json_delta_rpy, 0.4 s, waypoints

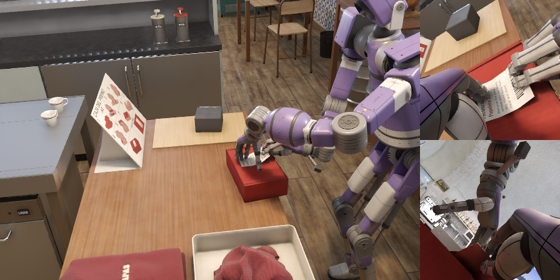R 470 55 924, 87 -26 -43, 47 12 88, 0, tips 16 40 124, 24 52 125, 7 52 124, -10 43 56. L 533 106 919, -3 17 -98, -31 94 17, 96, tips 15 12 123, 21 -106 124, 4 -104 125, -13 -107 122. Base. Camera 749 1327 1764, -5 -86 -52, -99 9 -6

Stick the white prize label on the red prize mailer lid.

{"right": {"position": {"x": 0.2, "y": 0.1, "z": 0.3}, "thumb": {"thumb_x": -0.8, "thumb_y": 5.4, "thumb_z": -1.8}, "index": {"index_x": -1.0, "index_y": -3.8, "index_z": -1.4}, "middle": {"middle_x": -0.2, "middle_y": -2.2, "middle_z": -1.1}, "ring": {"ring_x": 0.0, "ring_y": -0.8, "ring_z": 0.3}}, "left": {"position": {"x": -19.8, "y": 5.9, "z": -4.3}, "rotation": {"roll": 0.2, "pitch": 0.2, "yaw": 0.0}, "thumb": {"thumb_x": 0.1, "thumb_y": 0.1, "thumb_z": 0.2}, "index": {"index_x": -0.1, "index_y": 0.0, "index_z": 0.1}, "middle": {"middle_x": 0.7, "middle_y": -3.7, "middle_z": -0.1}, "ring": {"ring_x": 0.1, "ring_y": 0.0, "ring_z": 0.0}}, "base": {"forward": 0.2, "left": -0.2, "turn_left": 0.0}}
